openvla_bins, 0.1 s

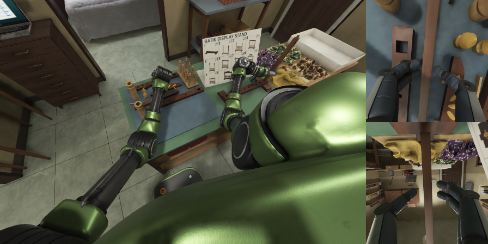R 566 -342 779, 86 -29 42, -48 -74 46, 39, tips 0 -29 145, 12 28 147, -12 27 146. L -172 -160 816, -18 56 81, -46 -78 43, 26, tips 0 23 145, 12 -21 147, -12 -18 145. Base. Head -26 61. Camera 673, 0 -48 -88

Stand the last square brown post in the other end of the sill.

128 128 128 128 128 128 80 128 128 128 128 128 128 128 128 128 128 128 128 128 128 128 43 128 124 128 128 132 128 128 134 127 128 128 128 128 128
